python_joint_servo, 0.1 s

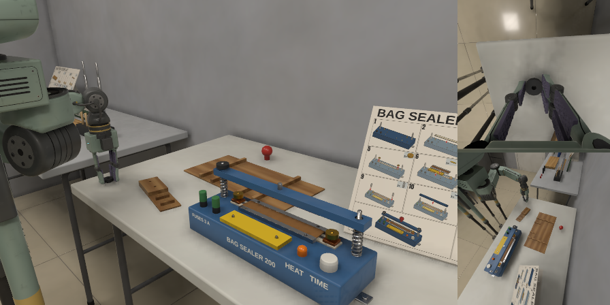R joints -115 93 87 134 -94 -90 75, 459 258 20, 0 0 -100, 100 -6 0, 29. Torso joints 604. Base. Camera 17 -796 462, 64 69 -33, 73 -69 -4
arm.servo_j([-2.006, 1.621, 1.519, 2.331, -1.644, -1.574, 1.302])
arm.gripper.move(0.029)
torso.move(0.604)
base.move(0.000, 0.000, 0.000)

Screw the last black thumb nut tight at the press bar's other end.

arm.servo_j([-2.001, 1.621, 1.522, 2.328, -1.643, -1.574, 1.301])
arm.gripper.move(0.022)
base.move(0.004, 0.000, 0.000)
